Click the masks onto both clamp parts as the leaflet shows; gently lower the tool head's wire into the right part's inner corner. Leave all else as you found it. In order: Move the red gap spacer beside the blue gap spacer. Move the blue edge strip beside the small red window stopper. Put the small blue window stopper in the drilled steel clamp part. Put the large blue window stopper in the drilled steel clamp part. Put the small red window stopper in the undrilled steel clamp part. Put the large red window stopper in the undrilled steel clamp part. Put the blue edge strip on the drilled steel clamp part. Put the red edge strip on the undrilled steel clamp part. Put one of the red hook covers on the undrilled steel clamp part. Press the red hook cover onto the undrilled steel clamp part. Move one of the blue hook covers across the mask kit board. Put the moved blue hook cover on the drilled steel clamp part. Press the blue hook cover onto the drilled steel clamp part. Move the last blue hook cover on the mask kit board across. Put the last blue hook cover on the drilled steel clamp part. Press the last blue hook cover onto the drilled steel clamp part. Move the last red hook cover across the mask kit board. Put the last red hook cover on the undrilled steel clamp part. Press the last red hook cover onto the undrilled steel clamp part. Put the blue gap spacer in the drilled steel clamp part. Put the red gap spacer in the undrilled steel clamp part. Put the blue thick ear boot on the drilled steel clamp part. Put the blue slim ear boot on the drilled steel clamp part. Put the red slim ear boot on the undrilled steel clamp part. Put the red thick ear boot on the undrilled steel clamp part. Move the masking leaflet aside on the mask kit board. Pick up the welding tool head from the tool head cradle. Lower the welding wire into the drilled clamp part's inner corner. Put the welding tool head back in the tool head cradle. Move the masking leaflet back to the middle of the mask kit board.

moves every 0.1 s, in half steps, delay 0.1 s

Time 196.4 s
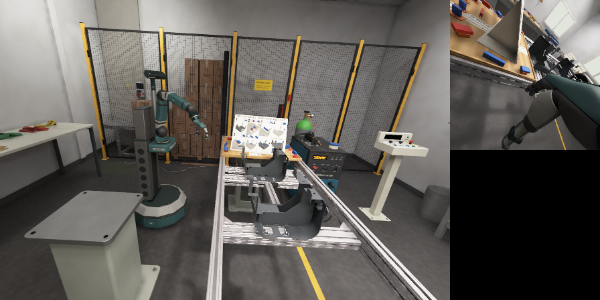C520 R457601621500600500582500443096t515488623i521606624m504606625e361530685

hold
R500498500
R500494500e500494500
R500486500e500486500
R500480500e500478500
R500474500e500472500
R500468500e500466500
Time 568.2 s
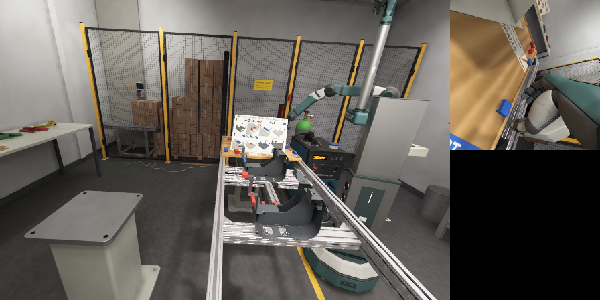C520 R621607689505590544401500512048t515515624i522578625m504579625e700499626

R500520500
R499532498
R499536498502498499500
R502536499
R500528500
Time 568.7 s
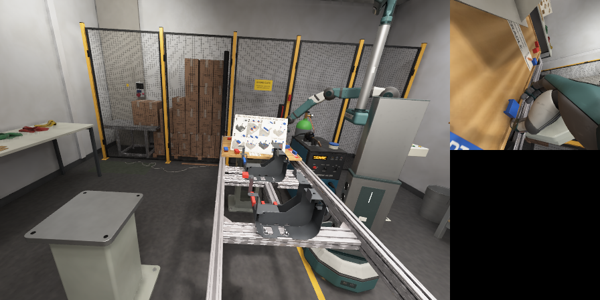C520 R621615689506589545401501510048t515515624i522578625m504579625e700507625

R500520500
R500514500
hold
R502502499
hold
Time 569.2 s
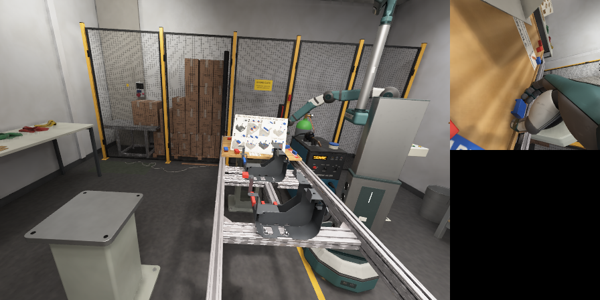C520 R621618689505589546401501510048t515515624i522578625m504579625e700511625

hold
Rt500506500i500495500m500495500
hold
Rm500495500
Rt500504500i500495500m500495500
Rt500503500i500495500m500495500
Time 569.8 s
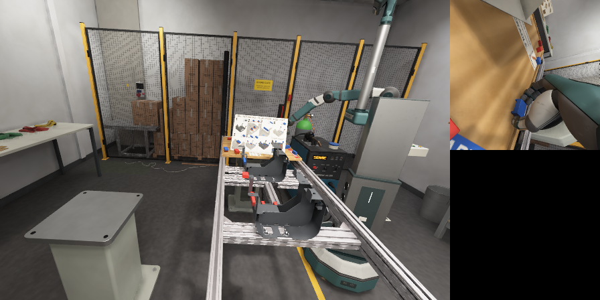C520 R621618689505589546401501510036t515521624i522573625m504573625e700511625

Rt500503500m500495500
Rt500503500i500495500m500495500
Rt500499500i500495500m500501500
Ri500495500m500501500
Rt500504499i499499499m500498499
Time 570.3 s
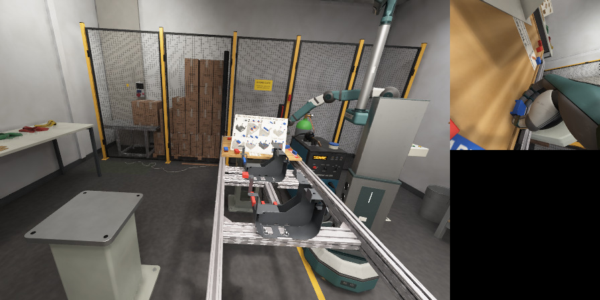C520 R621618689505589546401501510031t515522624i522566626m504570626e700511625

Rt501513498i499495499m500494499
Rt502520495i499491497m500492498
R500496500t502520495i500488497m500493498
R500478500t501520495i500487496m500492498
R500456493t501519495
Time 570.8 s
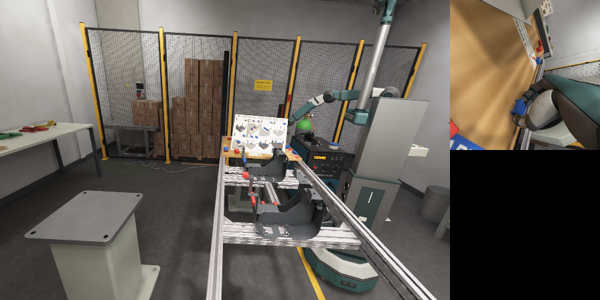C520 R621616689505589546401501510027t515525624i521566625m504568625e700509625

R499446467500496500500
R500450435500492500500
R498462415500490500500
R499474409500488500500
R499484416500490500500
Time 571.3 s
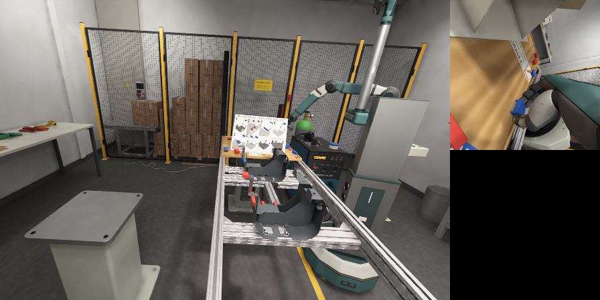C520 R621605672501589546400500503027t515525624i521566625m504568626e696489620

R499488431498492501500
R499492448500494500500
R498494465499494498500
R501496483
hold
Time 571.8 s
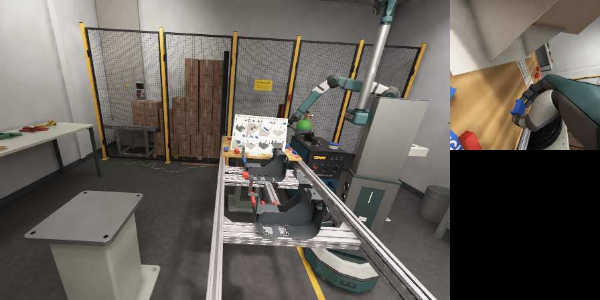C520 R620603660499589546400500497027t515525624i521566625m504568626e695483615

R501500497
R499500498
hold
hold
R500516500501500502500
R500532500501498502500
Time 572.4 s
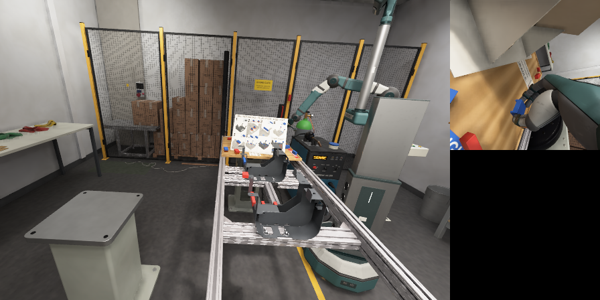C520 R620603660498589546400500497027t515525624i521566625m504568626e695484615

R499544498503498501500
R499544498503498501500
R502536499503498501500
R502522499
R499510498
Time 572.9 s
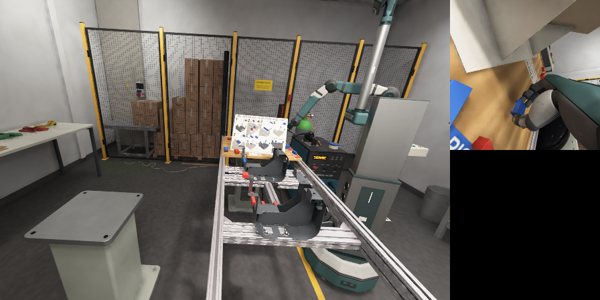C520 R620614660498588547400500495027t515525624i521566625m504568626e693493615

R499502498
Rt500518495m501492496
hold
hold
R503504501
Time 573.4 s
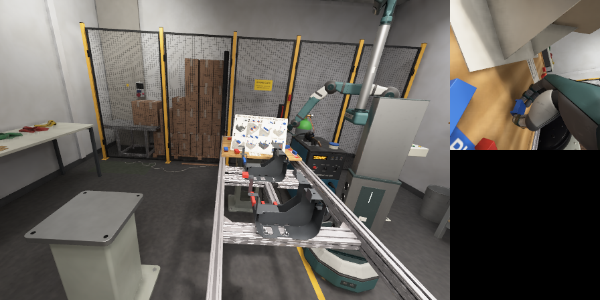C520 R620615659497588547400499495027t515525624i522566625m504568625e693494615

R503510501501498497500
R500510500
R500508500500500500500
R500506500
R500506500
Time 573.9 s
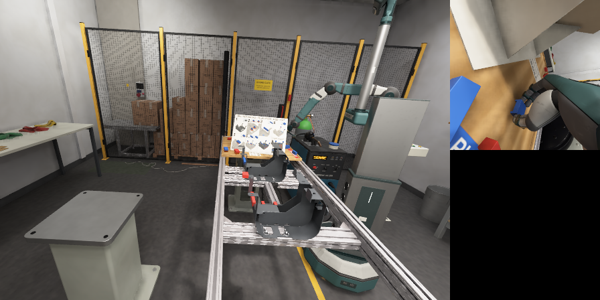C520 R620617660498588548400500495027t515525624i522566625m504568625e693496615

R500506500
R502506499
R502504499
R500504500
R500506500
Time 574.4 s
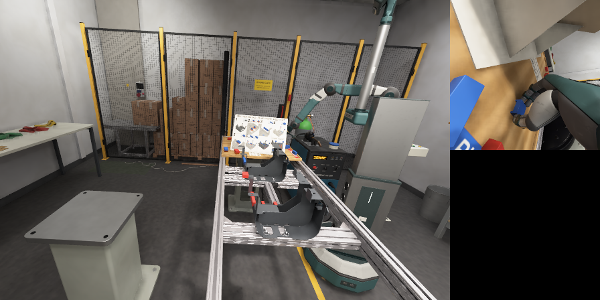C520 R620618660498588548400500495027t515525624i522566625m504568625e693497615

R502508499
hold
R500500500
hold
hold
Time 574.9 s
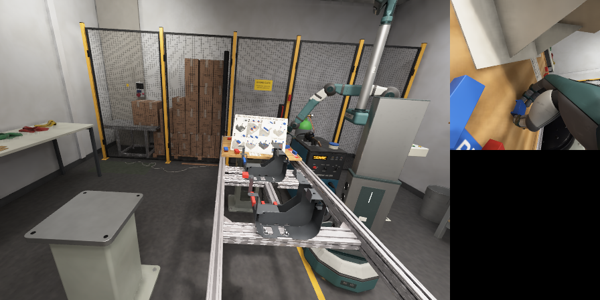C520 R620618660498588548400500495027t514524624i521565625m504568625e693497615

Rt502519495i499489497m500493498
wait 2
Rt501512498i500493498m500495499
Rt500502500i500499500m500499500
Rt500498500i500502500m500502500
Rt500497500i500504500m500504500
Rt500494500i500509500m500507500
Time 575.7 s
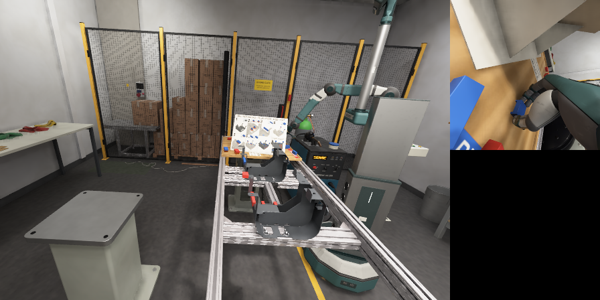C520 R620618660498588548400500495031t514522624i521567625m504569625e693497615

Rt501493500i500510500m500507500
Rt501497500i500509500
Ri500506500m500502500
Ri500501500
Ri500499500
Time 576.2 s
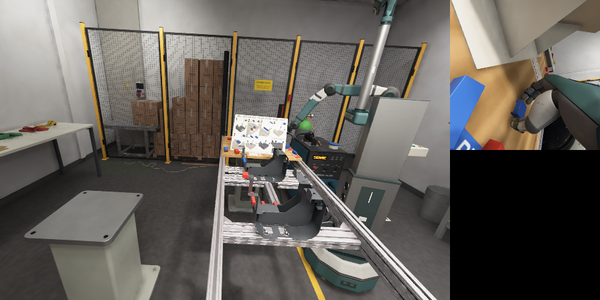C520 R620618660498588548400500495044t515517624i521577625m504576625e693497615

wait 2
R502474499498502501500i500499500
R501450502494508502500
R501452504482520505500
R502470506471534510500
R500484507466540513500
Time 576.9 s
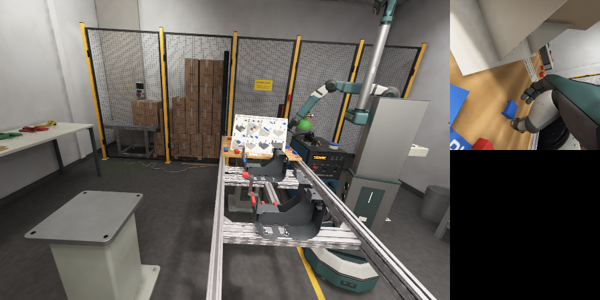C520 R620611660499592539400497506044t515517624i521576625m504576625e694489616

R500490507464542512500
R502494506464542512500
R503494508467542512500
R504494507467542512500
R503494505467544512500
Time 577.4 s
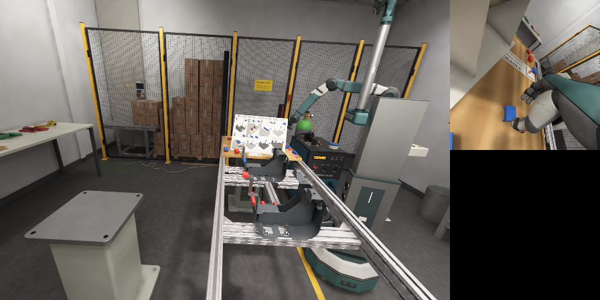C520 R620609660497600509411494545044t515517624i521576625m504576625e696488618

R503494505467544512500
R504494507469544511500
R503494508470544513500
R504494507470544513500
R505494504472544512500
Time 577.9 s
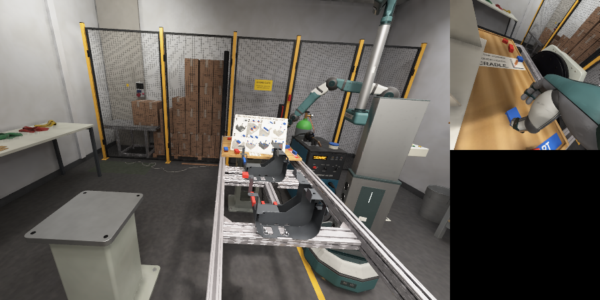C520 R621607661486598485434502575044t515517624i521576625m504576625e697487619

R505496504471542510500
R505496504475538509500
R505496504479532509500
R504498502484524506500
R503500501491514504500
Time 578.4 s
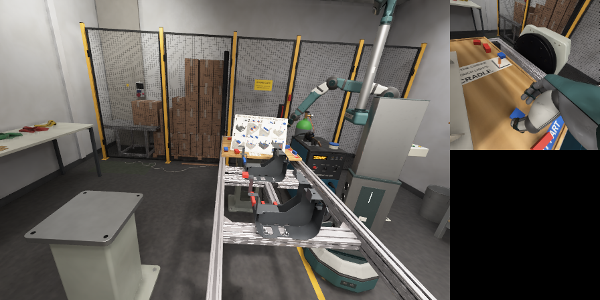C520 R621606661467589470467519592044t515517624i521576625m504576625e698486620

R501500502496506501500
hold
R500500500500500500500
hold
Rt500501500
R502508499t500506500i500497500m500498500
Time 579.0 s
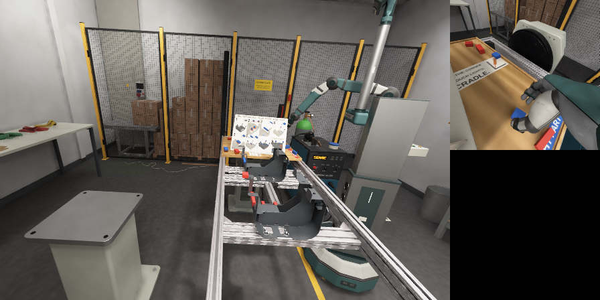C520 R621606661464588468471522593044t515517624i521576625m504576625e698486620

R502520499t500501500i500500501m500500501
R499532498t501507499i500495499m500497499
R499536498501500502500t500498500i501500500m500499500
R502536499i500500499
R500528500i500502500
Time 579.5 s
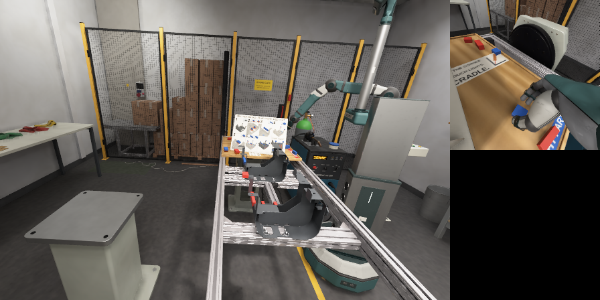C520 R621613661464588469470521593037t515522624i521573625m504574625e697493621

R500520500
R500514500
R501506502
hold
hold
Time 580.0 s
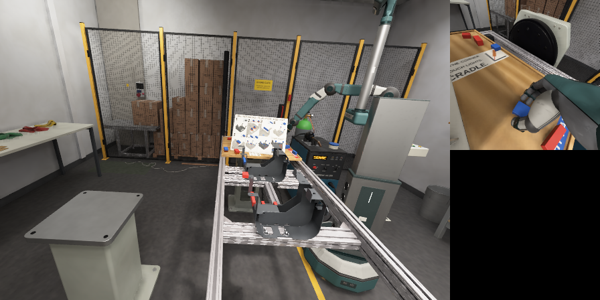C520 R621617661464588469470521593041t515519624i521575625m504574625e696496621

Rm500501500
Rt500503500i500497500m500497500
Rt501505500i500498500m500499500
Rt501512498i500494499m500496499
Rt501519496i499490498m500494498
Rt501518495i499489498m500493498
R499500498506494501500t499493501i500503501m500501501
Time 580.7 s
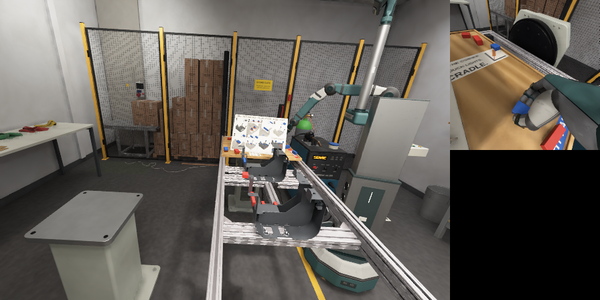C520 R621617661464588469471521593025t516530623i521569624m504570624e696496621

R501502497511488502500t499486503i501506502
R501506497518484505500t499484503i501506502m500504502
R501506497522480507500t499488502i500502501
R501504497524478503500t498494501
R499502498522476497500t499502500
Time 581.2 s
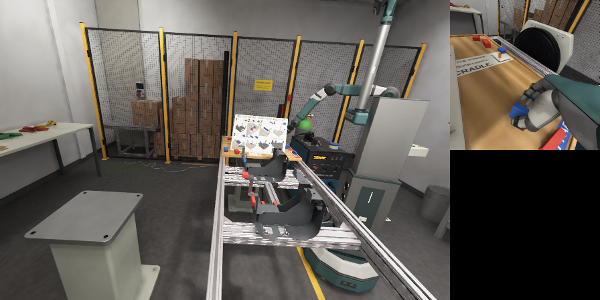C520 R621618661465591477458507590039t515518625i521572626m504571625e696497621

R496500498519474489500t500505499
R495498496516474484500
R495498496514474481500
R496498498512474482500
R496498498513474484500t500501500
